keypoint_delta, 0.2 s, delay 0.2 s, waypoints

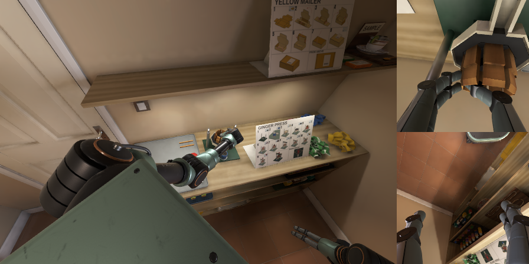R 445 670 18, 17 97 19, -75 0 66, 126, tips 0 -75 146, 12 74 147, -12 74 147. L 194 703 619, 2 70 71, -98 14 -11, 1, tips 0 10 145, 12 -8 147, -12 -8 147. Base. Head 41 48. Camera 1705, 0 74 67, 100 0 0

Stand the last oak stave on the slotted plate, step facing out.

R499500501 L499501501490503497512500499t500506500i500493500m500493500 B499500500 E499500
